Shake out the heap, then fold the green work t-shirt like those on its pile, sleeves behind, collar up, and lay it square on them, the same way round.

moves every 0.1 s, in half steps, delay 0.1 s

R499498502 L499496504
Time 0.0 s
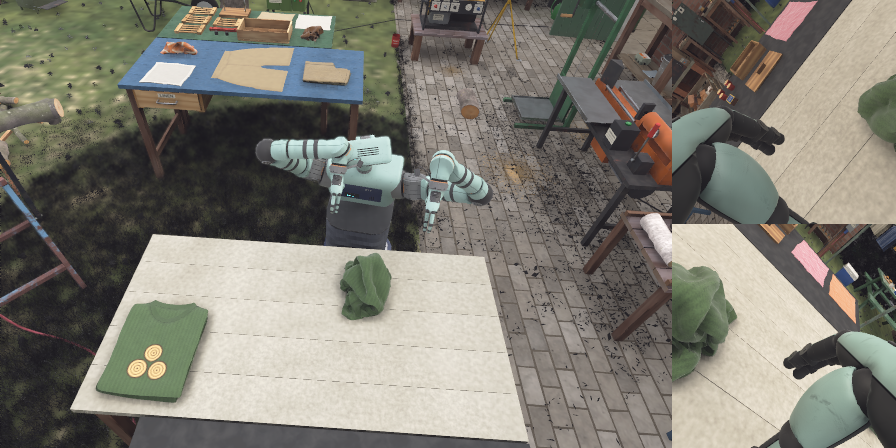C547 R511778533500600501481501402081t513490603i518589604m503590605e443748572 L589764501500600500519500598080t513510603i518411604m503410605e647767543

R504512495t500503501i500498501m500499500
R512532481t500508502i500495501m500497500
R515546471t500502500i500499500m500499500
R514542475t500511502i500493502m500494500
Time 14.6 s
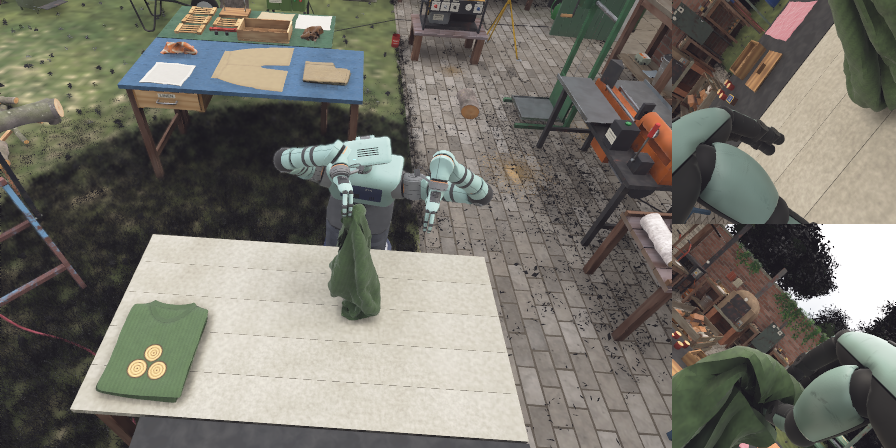C547 R516732474506581442509442419004t515536602i517553606m502551606e462748559 L589764501500600500519500598080t513510603i518411604m503410605e647767543

R497420492478498496500
R495420492478498496500
R495420492477498498500
R495420490477498498500
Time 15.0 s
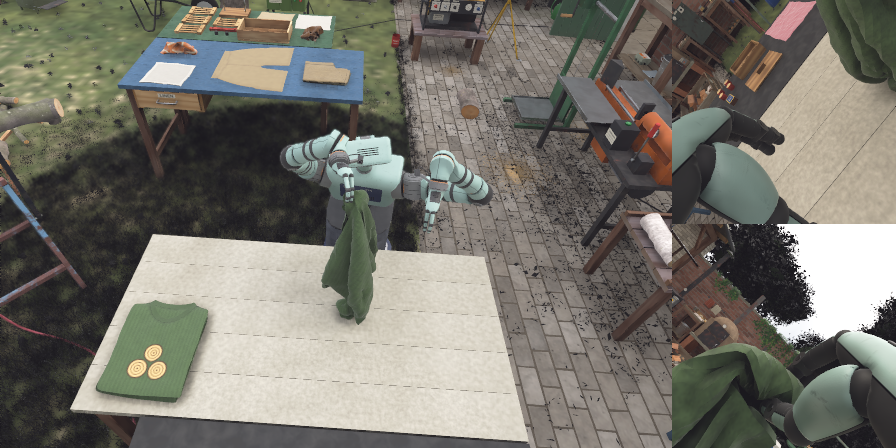C547 R516712471510570429510428431003t516536602i518553606m507552606e468746560 L589764501500600500519500598080t513510603i518411604m503410605e647767543

R497420490478498496500
R497426492480498497500t502531480
R495452496
R495482502494500500500m497484492
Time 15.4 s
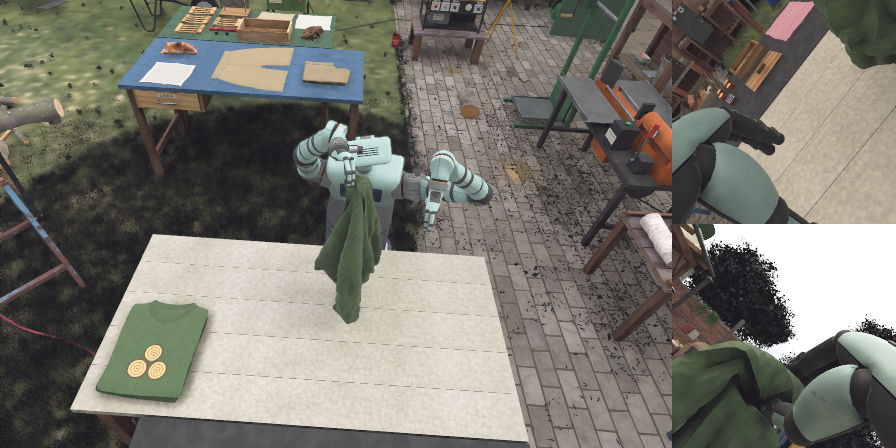C547 R515696468513559421510420441003t516537602i518553606m507552606e480743560 L589764501500600500519500598080t513510603i518411604m503410605e647767543

hold
hold
hold
R500496504
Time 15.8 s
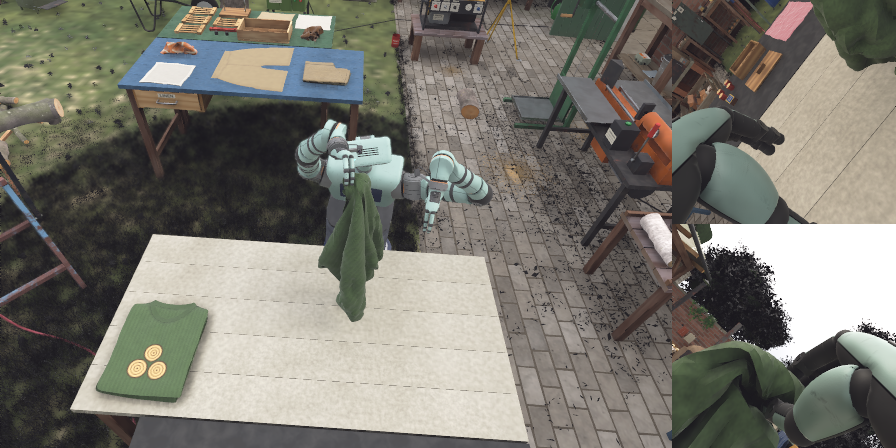C547 R515696468512558420510419443003t515537601i518553606m502552606e482742561 L589764501500600500519500598080t513510603i518411604m503410605e647767543

hold
hold
hold
R496498505
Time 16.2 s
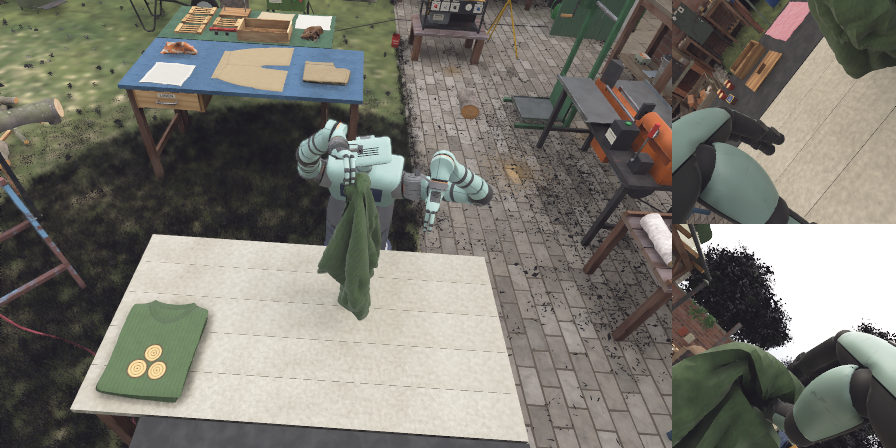C547 R515695468512558420510419443003t515537601i518553606m502552606e482742561 L589764501500600500519500598080t513510603i518411604m503410605e647767543

hold
hold
hold
hold
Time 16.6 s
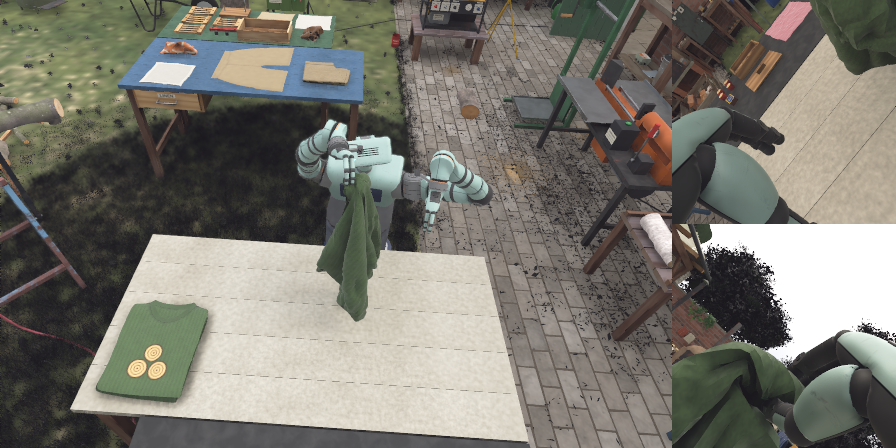C547 R515696468512558420510419443003t515537601i518553606m502552606e482742561 L589764501500600500519500598080t513510603i518411604m503410605e647767543

hold
hold
R499492508 L498490506
R500474513498500499500e508482507 L499474508498500499500e499482504
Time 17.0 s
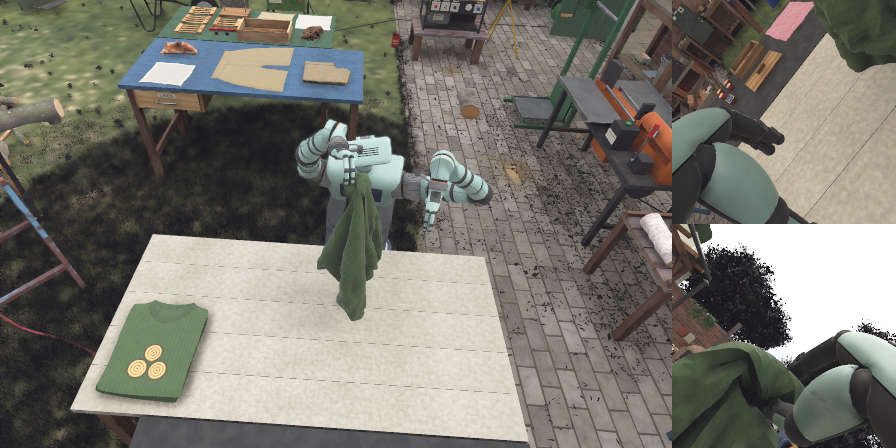C547 R515696468512558420510419443003t515537601i518553606m502552606e482742561 L589764501500600500519500598080t513510603i518411604m503410605e647767543

R500454517e509458516 L500458511e502462511
R500446517e511444521 L500450513e503450514
R500462506e516448519 L497458507e500456511
R495484492e518462515 L496476494e497472501
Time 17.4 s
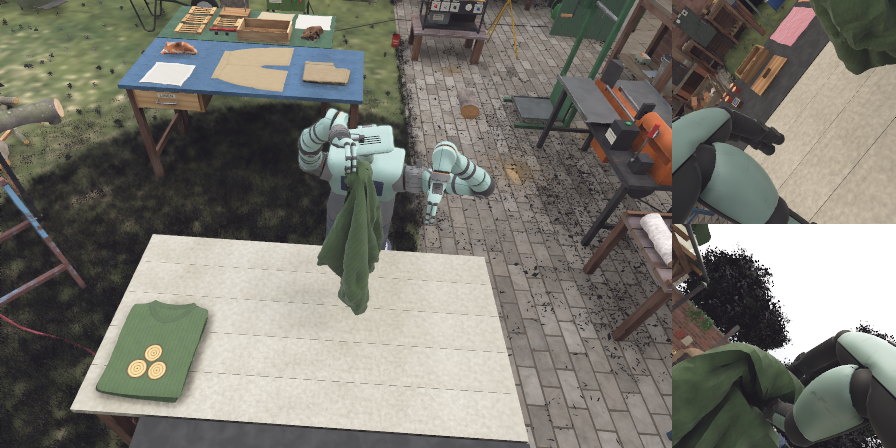C547 R516687470512557419510418443003t515537601i518553606m502552606e484733565 L589756502500600499519501598080t513510603i518411604m503410605e648759546

R491502484e511486504 L496498488502500501500
R492508488 L497504490
hold
hold
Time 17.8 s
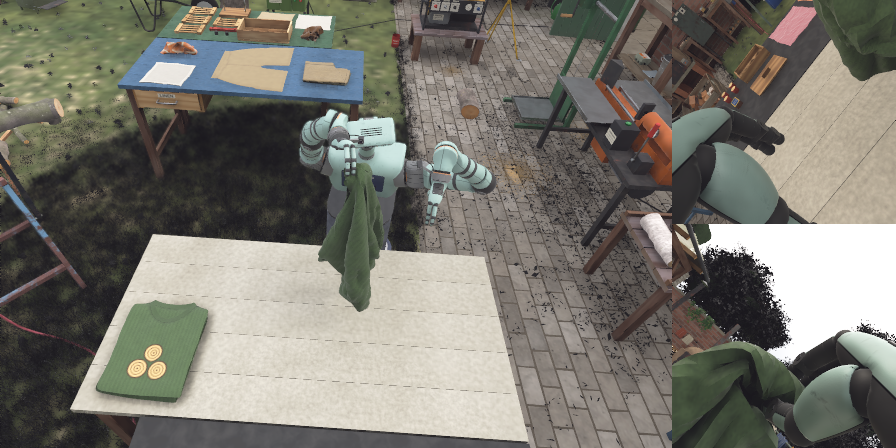C547 R515686467512558419510418443003t515537601i518553606m502552606e486728567 L589755500500600501519499598080t513510603i518411604m503410605e648756546

L498492510
hold
hold
hold
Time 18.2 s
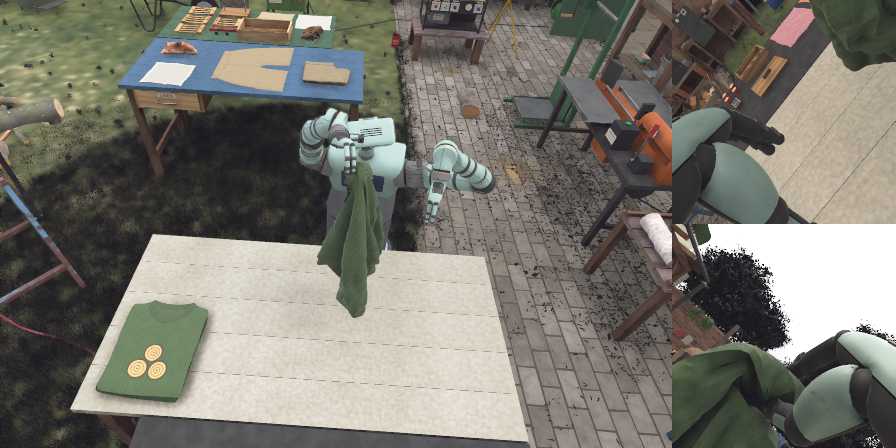C547 R515686468512558419510418443003t515537601i518553606m502552606e486728568 L589754501500600500519500598080t513510603i518411604m503410605e648756546

hold
hold
hold
hold
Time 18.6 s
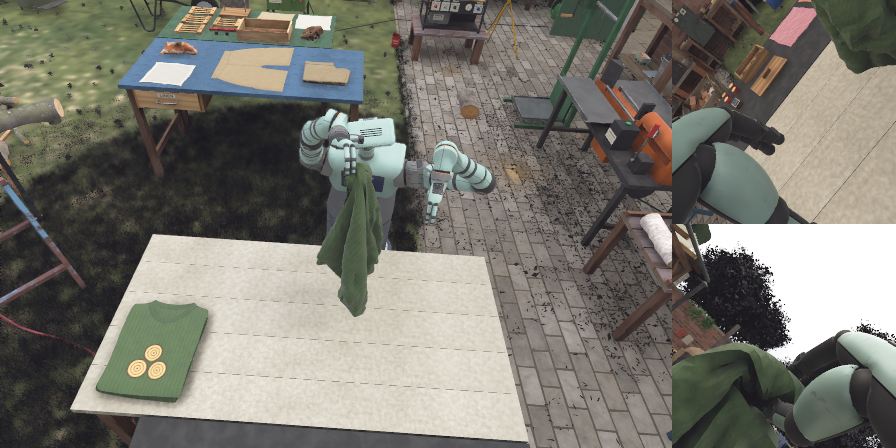C547 R515686467512558419510418443003t515537601i518553606m502552606e486728568 L589755501500600500519500598080t513510603i518411604m503410605e648756546

hold
hold
hold
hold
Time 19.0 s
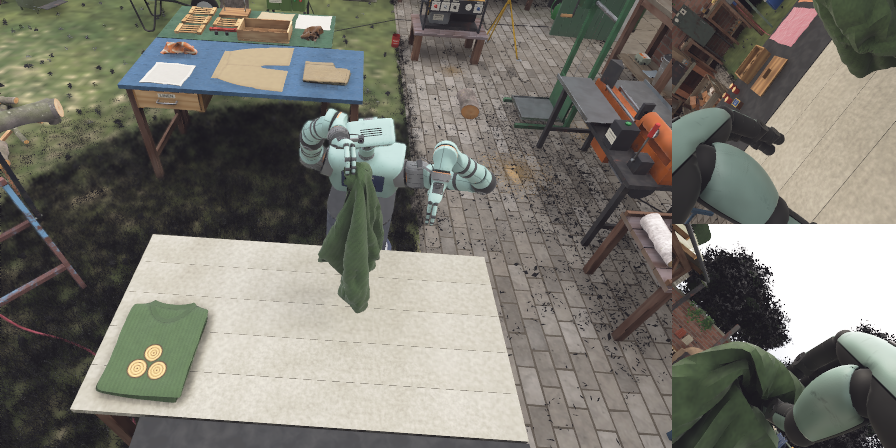C547 R515686468512558419510418443003t515537601i518553606m502552606e486728568 L589755501500600500519500598080t513510603i518411604m503410605e648756546

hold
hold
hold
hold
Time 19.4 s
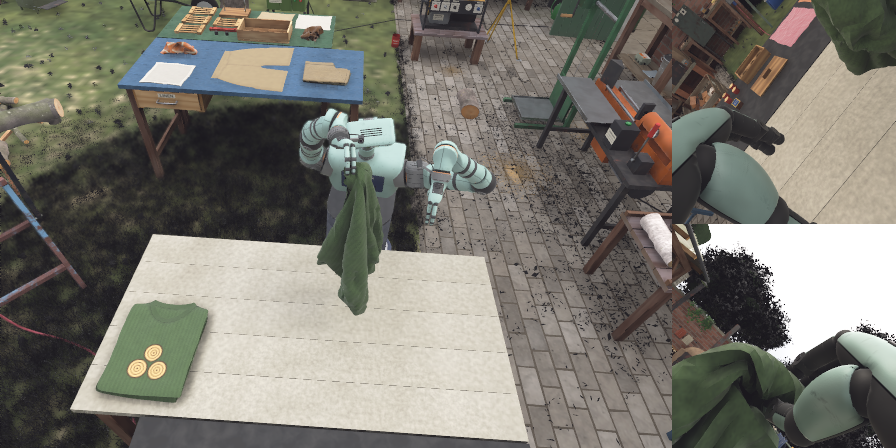C547 R515686468512558419510418443003t515537601i518553606m502552606e486728568 L589755501500600500519500598080t513510603i518411604m503410605e648756546

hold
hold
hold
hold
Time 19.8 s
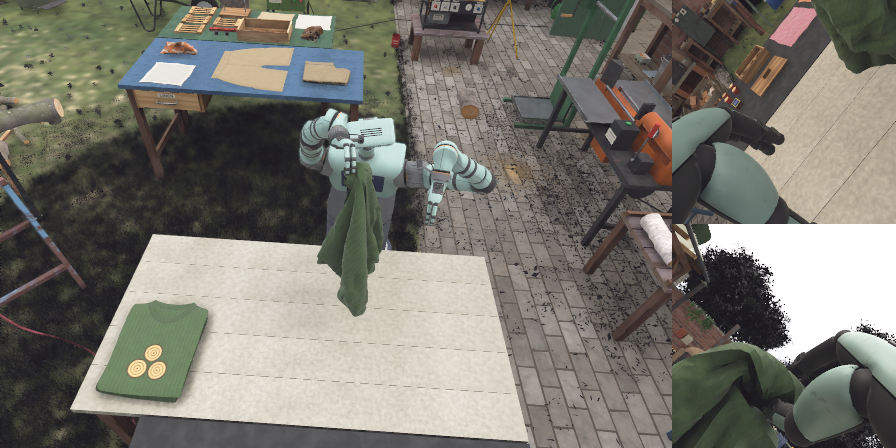C547 R515686468512558419510418443003t515537601i518553606m502552606e486728568 L589755501500600500519500598080t513510603i518411604m503410605e648756546

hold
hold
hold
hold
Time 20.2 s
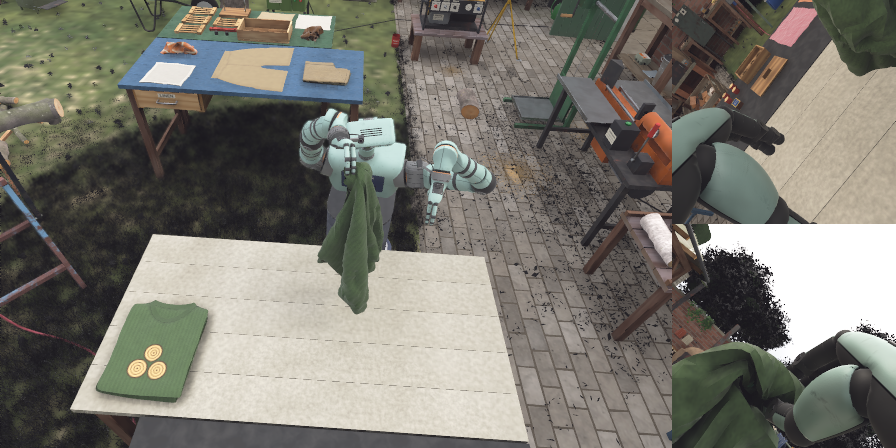C547 R515686468512558419510418443003t515537601i518553606m502552606e486728568 L589755501500600500519500598080t513510603i518411604m503410605e648756546

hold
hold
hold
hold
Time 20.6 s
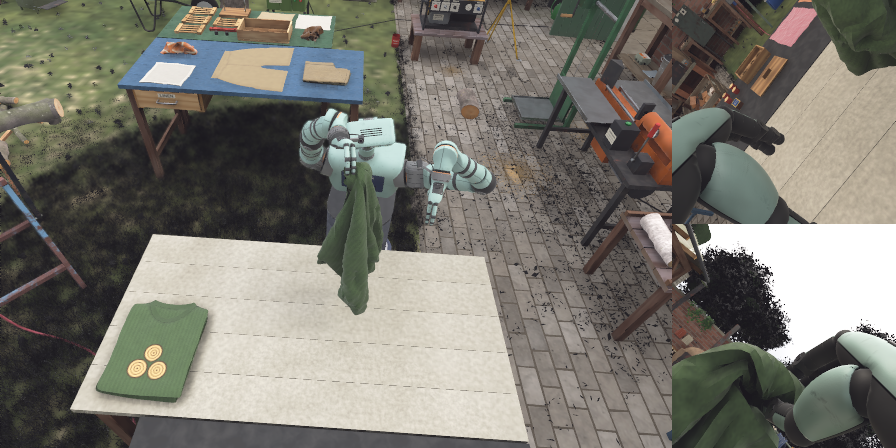C547 R515686468512558419510418443003t515537601i518553606m502552606e486728568 L589755501500600500519500598080t513510603i518411604m503410605e648756546

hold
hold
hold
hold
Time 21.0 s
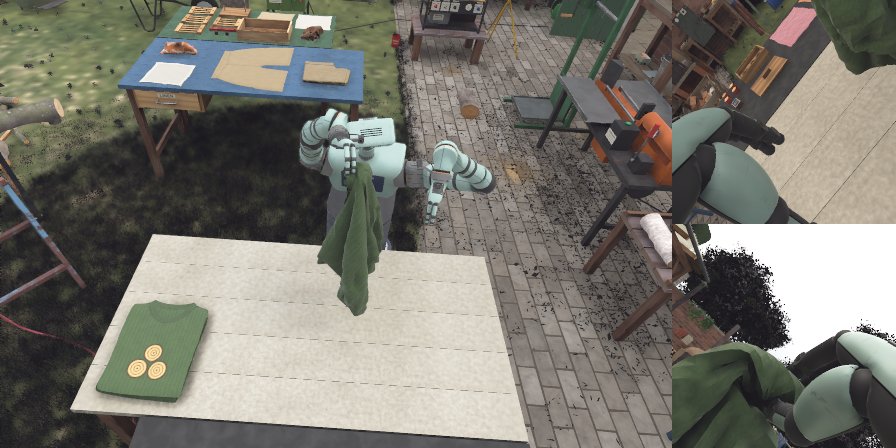C547 R515686468512558419510418443003t515537601i518553606m502552606e486728568 L589755501500600500519500598080t513510603i518411604m503410605e648756546

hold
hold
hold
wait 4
Le494510487
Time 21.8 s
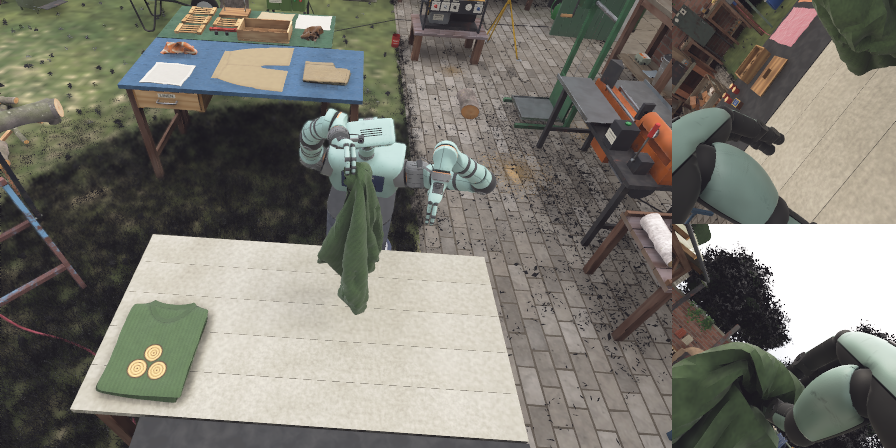C547 R515686468512558419510418443003t515537601i518553606m502552606e486728568 L589755501500600500519500598080t513510603i518411604m503410605e648756546

hold
R499492508498500499500 L499498502498502499500e494518483
R499478519493500497500 L503502499495508502500
R499466525489498496500 L508508495493514506500
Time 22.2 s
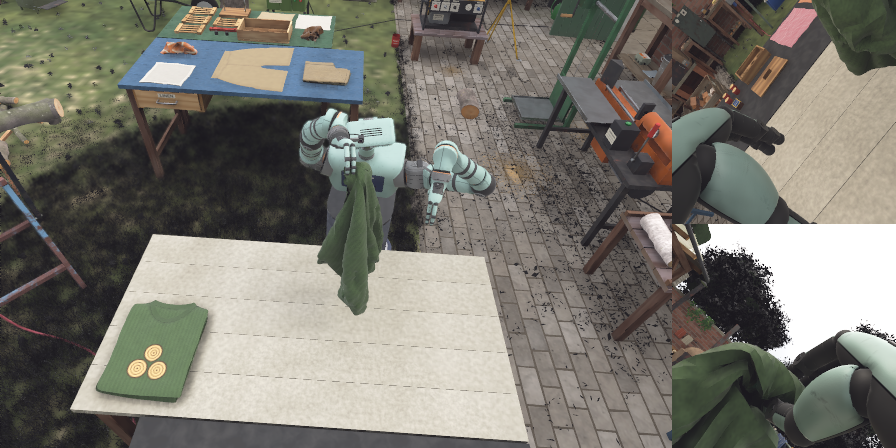C547 R515685468513558419510418443003t515537601i518553606m502552606e486728568 L589755501500600500520500598080t513510603i518411604m503410605e647758544

R498462527486498497500 L510508495491516507500
R500462528486498497500 L508508495491516507500
R500462528486496497500 L509508493491514507500
R499462525486496497500 L507510492491514507500
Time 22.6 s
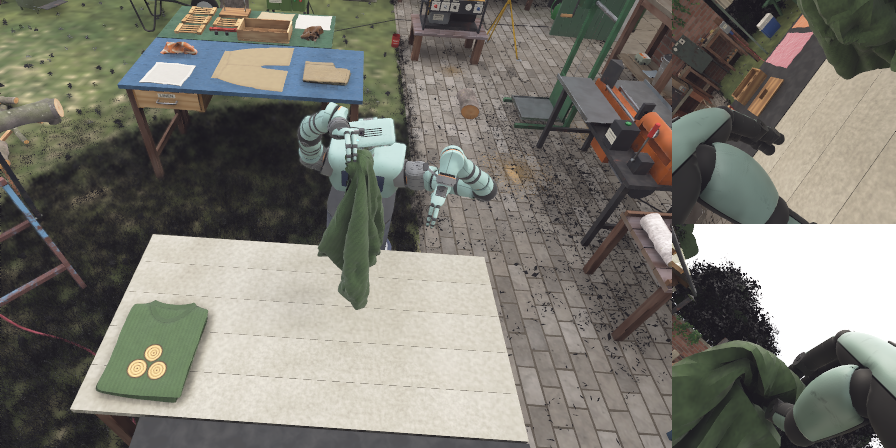C547 R516679472514551415509414450003t515537601i518553606m502552606e483726571 L591757499495600495529507595080t513510603i518411604m503410605e651765545

R499462525486498497500 L507510494491516507500
R495480524488498498500 L508508495491514507500
R483528517 L508504497492510505500e512526502
R470572512e396502525 L503502499494508504500
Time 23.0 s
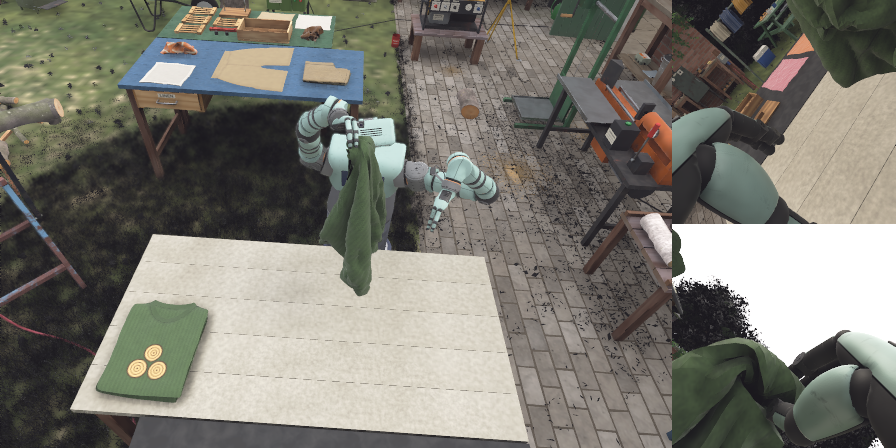C547 R516671477517541411508409459003t516537601i518553606m502552606e480724574 L593760496488598488540516590080t513510603i518411604m503410605e656770548

R464590510e398522509 L499504497497508503500
R476572508e427528496 L504506495494510504500
R492532505e469518492 L509508493493512506500
R509486505e507506488 L512508496493512506500
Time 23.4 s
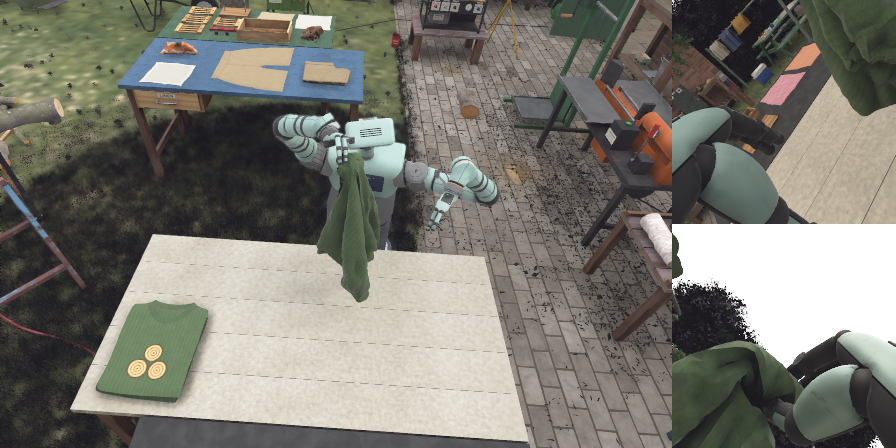C547 R510686478517540410507408461003t516537601i518553606m502552606e460726578 L594761495484598485545520587080t513510603i518411604m503410605e658775549

R520442503e545502472 L510506497493512506500
R526414499e582496465 L507504498494510504500
R527408495e618494465 L503506497495508502500e499526491
R520430499e605500476 L504506495494510504500
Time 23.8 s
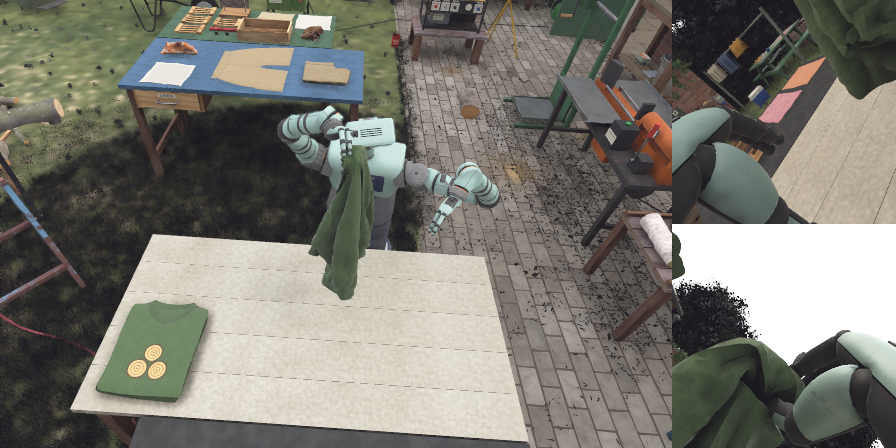C547 R513678478517541411508409459003t516537601i518553606m502552606e468726574 L596763493478596482552528581080t513510603i518411604m503410605e660779551

R506470502496502499500e552504487 L507508494493514508500
R488512504 L506506496492512505500
R474554507 L503506497494510504500
R466582511 L501502498494508504500
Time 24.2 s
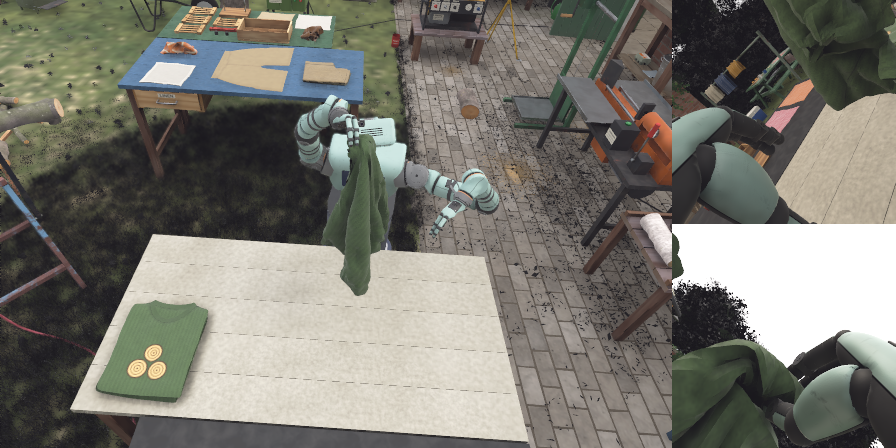C547 R516671477517541410508409460003t516537601i518553606m502552606e478725572 L598766491472594479558534574080t513510603i518411604m503410605e661787549

R468588511500498500500e402530504 L501502498495508502500
R481560510 L508506497494510504500
L511510493493512506500
R512474502 L510508495493512506500
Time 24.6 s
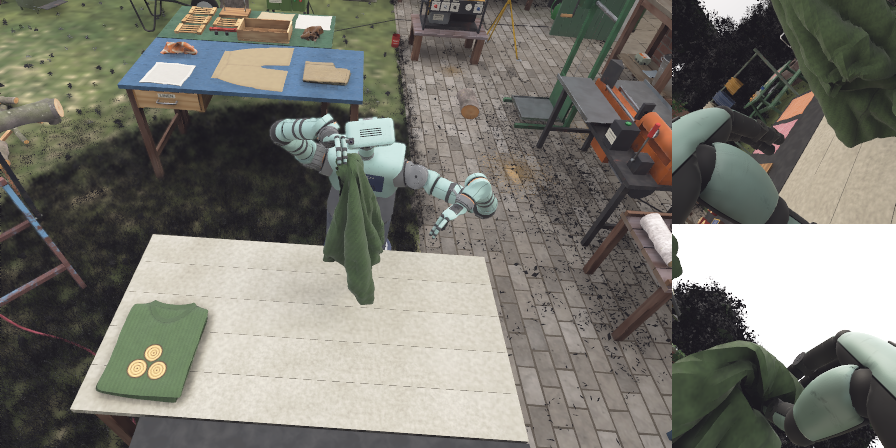C547 R510688478517540410507408461003t516537601i518553606m502552606e458729575 L598767490467592477562539568080t513510603i518411604m503410605e660793548

R523430500 L507506498494510504500
R526408499 L505504498494508504500
R525406501 L505504498494508504500
R516442502 L506506496494512504500
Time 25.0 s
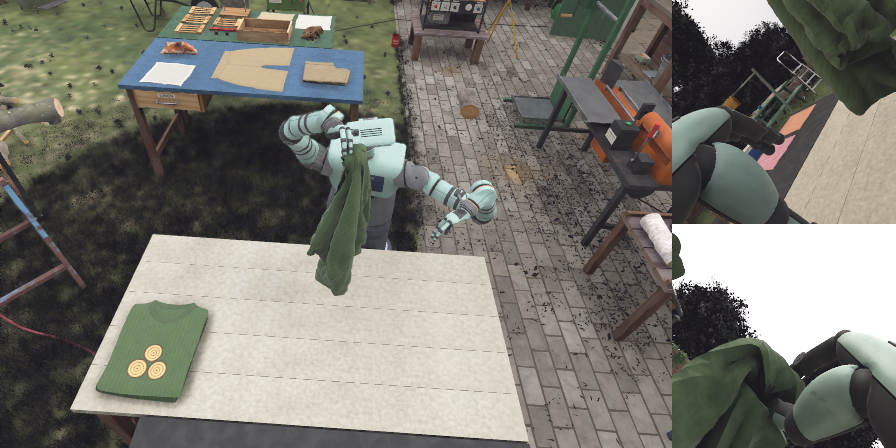C547 R514677478518541411508409460003t516537601i518553606m502552606e470726573 L600769488461589476565545561080t513510603i518411604m503410605e659799547

R503484503 L507508494492514505500
R483526504 L502506494492512505500
R469564508 L501504496494510504500
R466586511 L501502498495508502500
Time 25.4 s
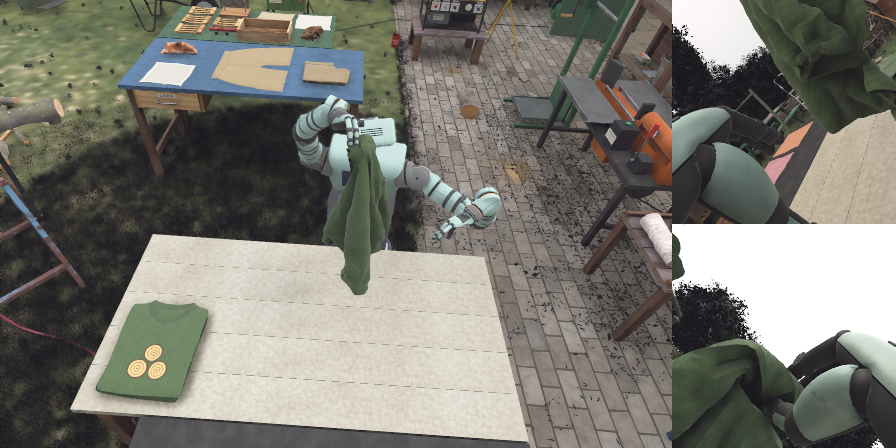C547 R516672477517541410508409460003t516537601i518553606m502552606e476725572 L602772487455586475568551552080t513510603i518411604m503410605e657805546

R472582511 L503504499494508504500
R486548508 L508506495493510506500
R500508504 L511508493493512506500
R515460501 L508508495493512506500
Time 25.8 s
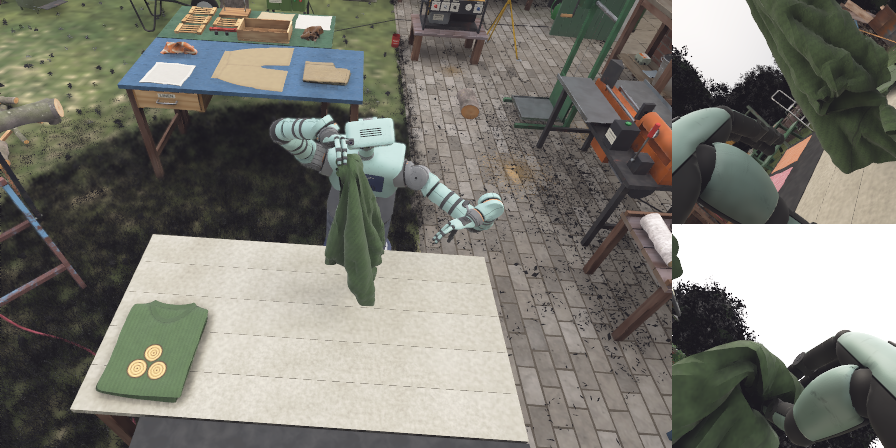C547 R510688478517540410507408461003t516537601i518553606m502552606e458728576 L602773485450583474570556545080t513510603i518411604m503410605e655809545

R522422500 L506506496494510504500
R526406499 L505504498495508502500
R525414503 L505504498494508504500
R512452502 L506506496493512506500
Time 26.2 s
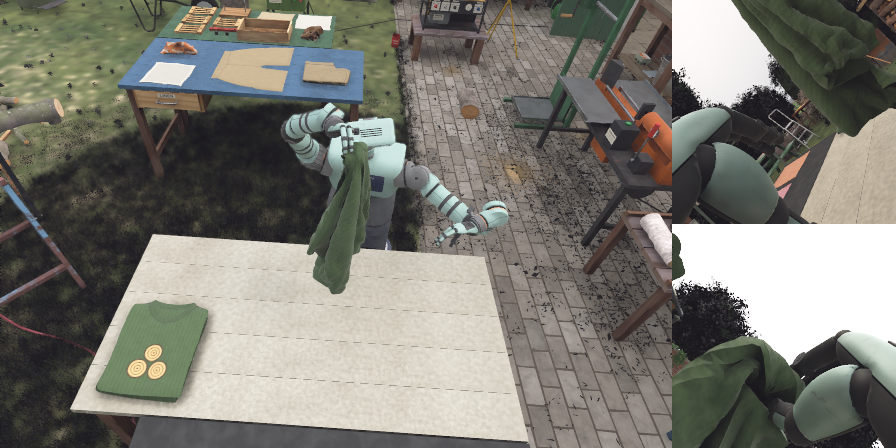C547 R514675477518541411508409460003t516537601i518553606m502552606e472725573 L604775484445580475571560537080t513510603i518411604m503410605e653812543

R499486502 L507508494493512506500
L499502497495508502500
hold
hold
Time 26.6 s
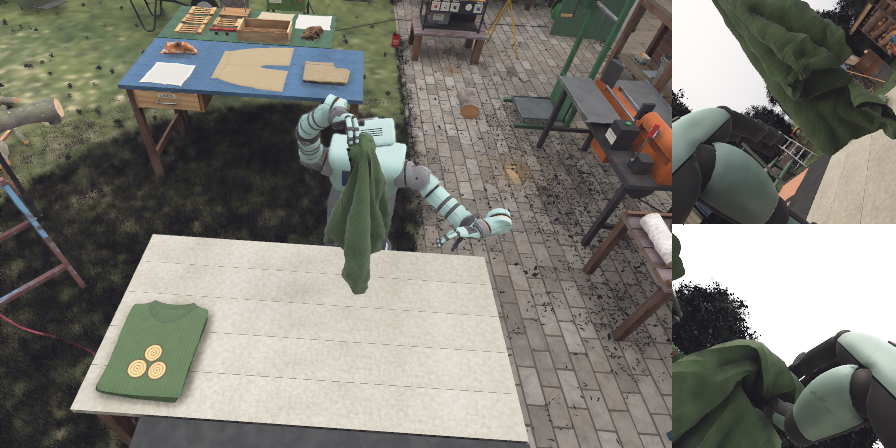C547 R516670477518541411508409460003t516537601i518553606m502552606e481725572 L605777482440577476571564528080t513510603i518411604m503410605e651815542

hold
L501496503
hold
hold
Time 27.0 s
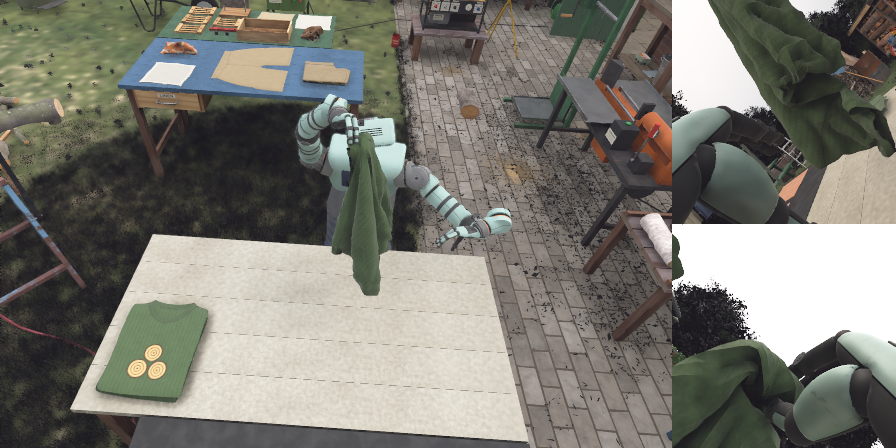C547 R516669477518541410508409460003t516537601i518553606m502552606e481725572 L606777482441577476571564528080t513510603i518411604m503410605e651814542

hold
hold
hold
hold
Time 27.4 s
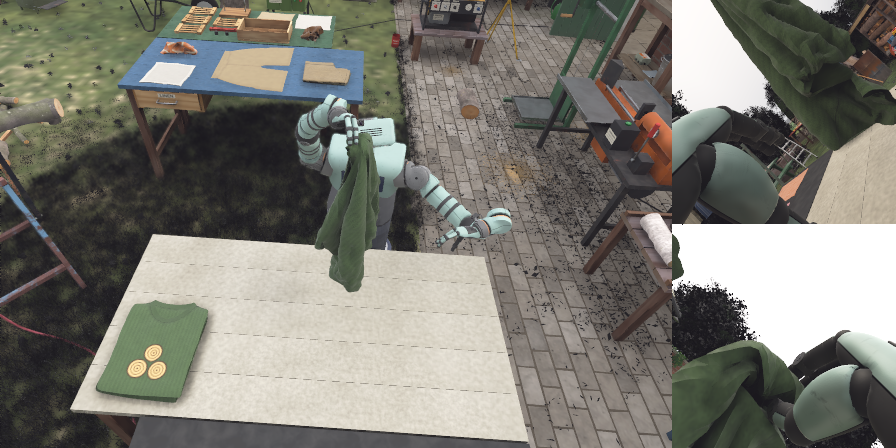C547 R516670477518541410508409460003t516537601i518553606m502552606e481725572 L605777482441577476571564528080t513510603i518411604m503410605e651814542

hold
hold
hold
hold
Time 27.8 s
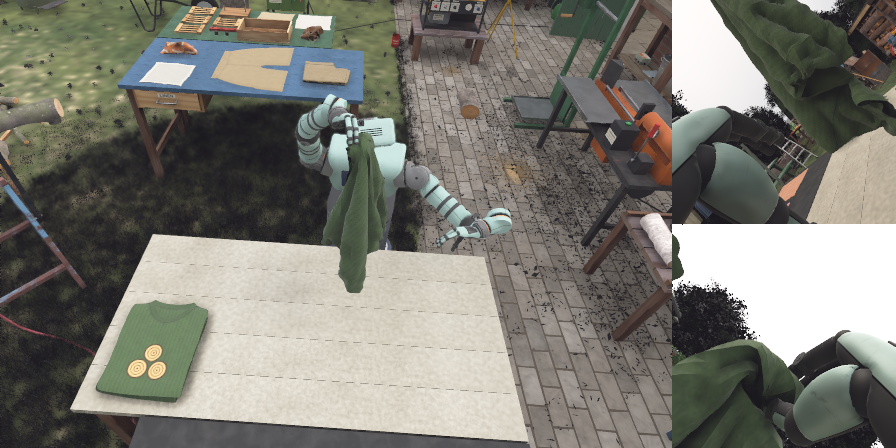C547 R516670477518541410508409460003t516537601i518553606m502552606e481725572 L606777482441577476571564528080t513510603i518411604m503410605e651814542

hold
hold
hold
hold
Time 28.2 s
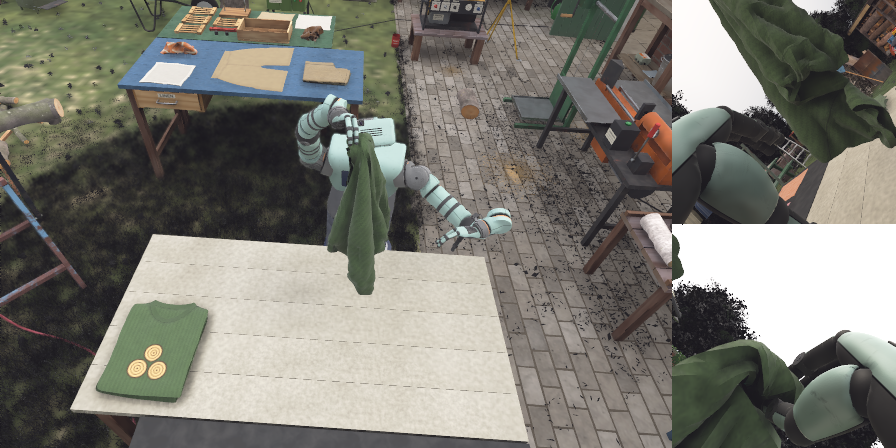C547 R516670477518541410508409460003t516537601i518553606m502552606e481725572 L606777482441577476571564528080t513510603i518411604m503410605e651814542

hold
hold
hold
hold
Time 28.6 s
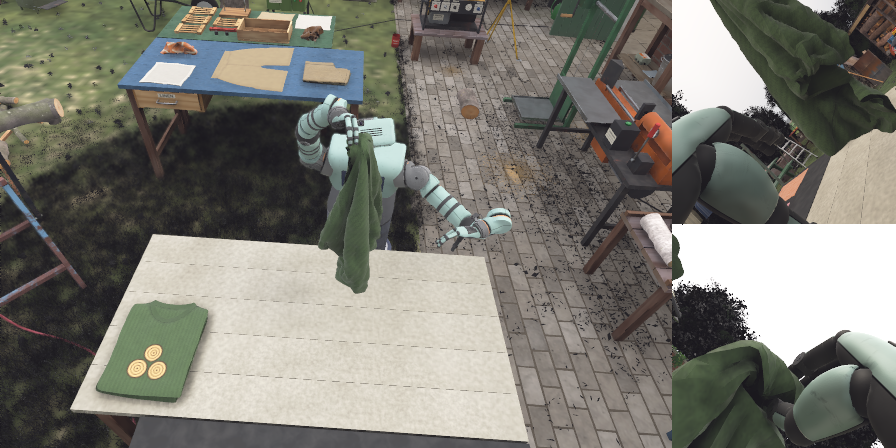C547 R516670477518541410508409460003t516537601i518553606m502552606e481725572 L606777482441577476571564528080t513510603i518411604m503410605e651814542

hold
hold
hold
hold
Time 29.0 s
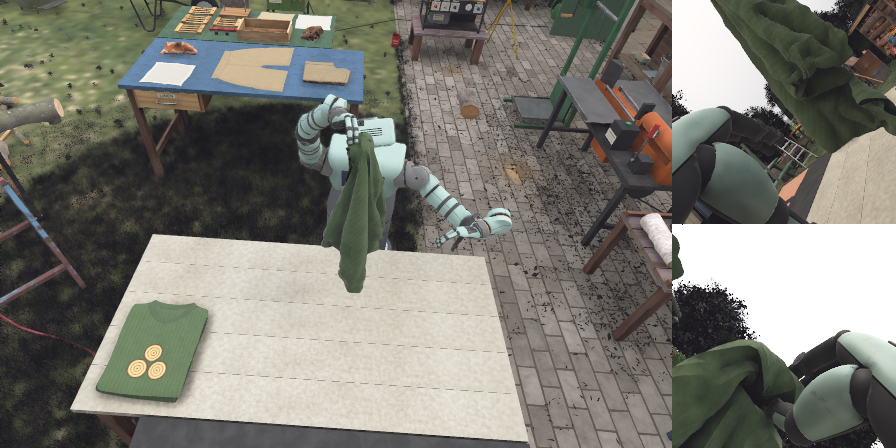C547 R516670477518541410508409460003t516537601i518553606m502552606e481725572 L606777482441577476571564528080t513510603i518411604m503410605e651814542

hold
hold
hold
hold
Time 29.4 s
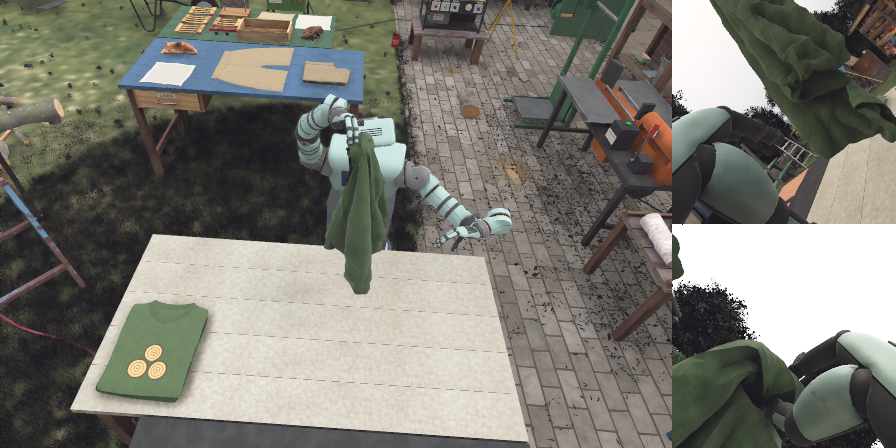C547 R516670477518541410508409460003t516537601i518553606m502552606e481725572 L606777482441577476571564528080t513510603i518411604m503410605e651814542

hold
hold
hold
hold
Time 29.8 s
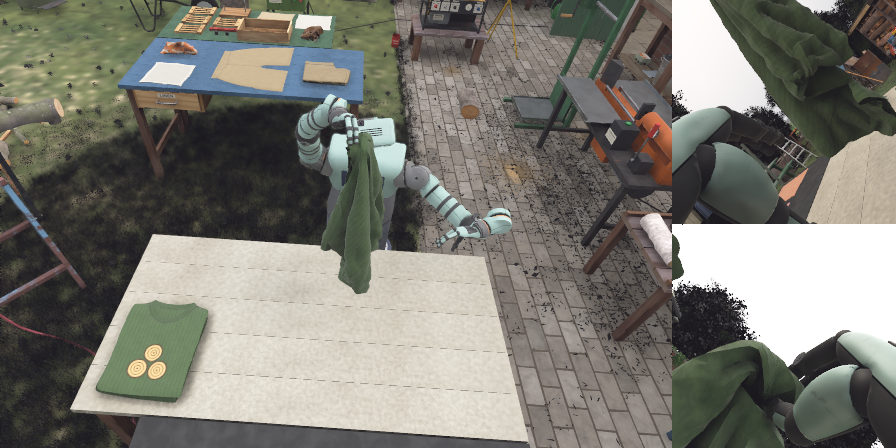C547 R516670477518541410508409460003t516537601i518553606m502552606e481725572 L606777482441577476571564528080t513510603i518411604m503410605e651814542

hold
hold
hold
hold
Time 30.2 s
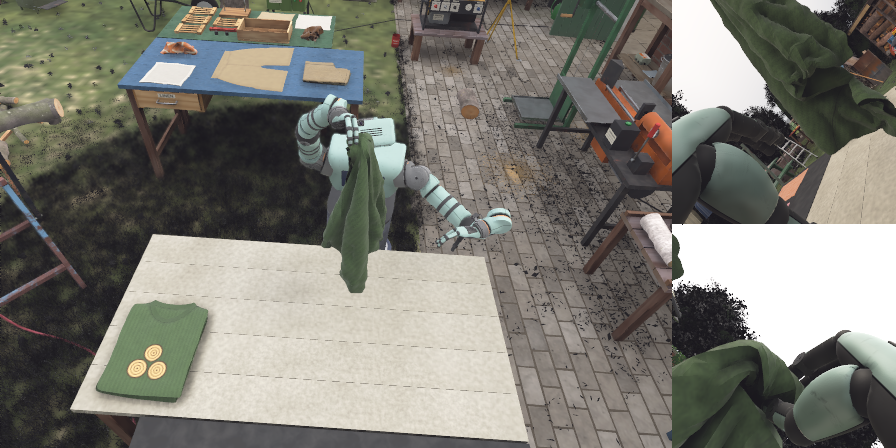C547 R516670477518541410508409460003t516537601i518553606m502552606e481725572 L606777482441577476571564528080t513510603i518411604m503410605e651814542

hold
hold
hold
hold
